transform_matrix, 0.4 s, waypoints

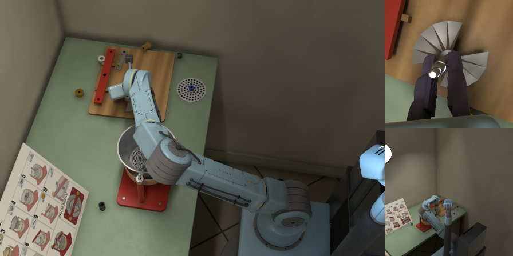R 622 -359 86, 30 -49 -82, -85 -53 0, 12. Base. Camera 321 674 1473, 4 -55 -84, -99 -14 4
matrix: 0.435 -0.849 0.299 0.622 -0.697 -0.528 -0.486 -0.359 0.570 0.003 -0.822 0.086; gripper: 0.012
base: 0.000 0.000 0.000

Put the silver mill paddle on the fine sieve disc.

matrix: 0.436 -0.849 0.299 0.622 -0.696 -0.529 -0.486 -0.359 0.570 0.003 -0.821 0.091; gripper: 0.000
base: 0.000 0.001 0.000
